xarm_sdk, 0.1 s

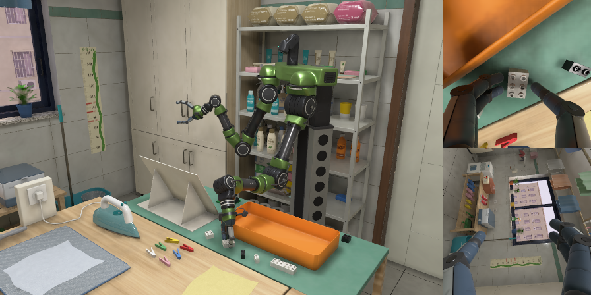R 608 -354 405, 97 -25 0, 0 0 100, 106, tips 0 -63 146, 12 61 147, -12 61 147. L 534 540 24, 0 0 -100, 2 100 0, 45, tips 0 32 145, 12 -30 147, -12 -30 146. Base. Camera 889 1830 840, -23 -93 -29, -97 25 0
right.set_servo_cartesian([608.1, -353.6, 405.2, 89.8, 0.1, 75.8])
right.set_gripper_position(717)
right.move_thumb(0.0, -62.6, 145.8)
right.move_index(11.5, 60.9, 146.5)
right.move_middle(-11.5, 61.0, 146.6)
left.set_servo_cartesian([534.0, 540.0, 24.2, -179.9, -0.1, 178.8])
left.set_gripper_position(301)
left.move_thumb(0.0, 31.6, 145.3)
left.move_index(11.5, -30.5, 146.6)
left.move_middle(-11.5, -29.9, 146.1)
base.move(0.0, 0.0, 0.0)

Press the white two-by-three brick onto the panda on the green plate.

right.set_servo_cartesian([608.2, -353.3, 405.1, 89.8, 0.1, 75.8])
right.set_gripper_position(716)
right.move_thumb(0.0, -62.5, 145.9)
right.move_index(11.5, 60.8, 146.5)
right.move_middle(-11.5, 60.8, 146.6)
left.set_gripper_position(190)
left.move_thumb(0.0, 19.6, 145.2)
left.move_index(11.5, -18.5, 146.7)
left.move_middle(-11.5, -18.9, 146.1)
